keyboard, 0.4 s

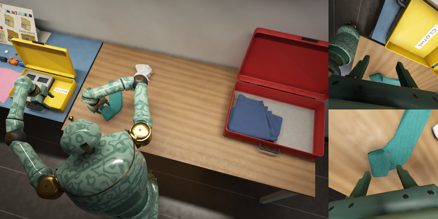R -402 1368 684, 15 98 15, 72 -21 66, 64. L -705 1287 689, 26 96 -1, 4 0 100, 66. Base. Camera 1457, -2 90 44, 100 2 0

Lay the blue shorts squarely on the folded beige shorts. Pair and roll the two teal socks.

R> a7 f32 s7 x7
